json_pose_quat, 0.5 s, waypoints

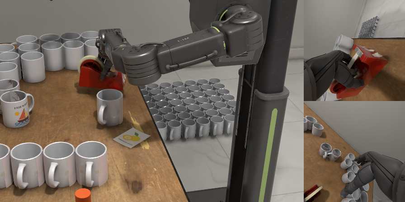R 535 -195 1152, 0 0 -100, 100 0 0, 81, tips 13 -10 103, 18 89 104, 3 90 105, -11 90 102, -24 88 86. L 423 -148 885, 31 -13 -94, 37 93 0, 47, tips 13 -9 105, 17 -68 105, 4 -68 106, -11 -68 102, -23 -74 92. Camera 629 1444 1654, -20 -85 -48, -98 22 2
{"right": {"position": [0.535, -0.195, 1.152], "rotation": [0.001, -0.708, -0.707, 0.000], "gripper": 0.081, "thumb": [0.013, -0.010, 0.103], "index": [0.018, 0.089, 0.104], "middle": [0.003, 0.090, 0.105], "ring": [-0.011, 0.090, 0.102], "little": [-0.024, 0.088, 0.086]}, "left": {"position": [0.423, -0.148, 0.885], "rotation": [0.169, 0.187, 0.967, -0.033], "gripper": 0.047, "thumb": [0.013, -0.009, 0.105], "index": [0.017, -0.068, 0.105], "middle": [0.004, -0.068, 0.106], "ring": [-0.011, -0.068, 0.102], "little": [-0.023, -0.074, 0.092]}}

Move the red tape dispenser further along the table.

{"right": {"position": [0.535, -0.194, 1.152], "rotation": [0.000, -0.707, -0.707, 0.000]}, "left": {"position": [0.405, -0.173, 0.852], "rotation": [0.167, 0.230, 0.958, -0.039], "gripper": 0.033, "thumb": [0.012, -0.043, 0.096], "index": [0.017, -0.049, 0.102], "middle": [0.004, -0.056, 0.103], "ring": [-0.010, -0.064, 0.102], "little": [-0.023, -0.075, 0.092]}}
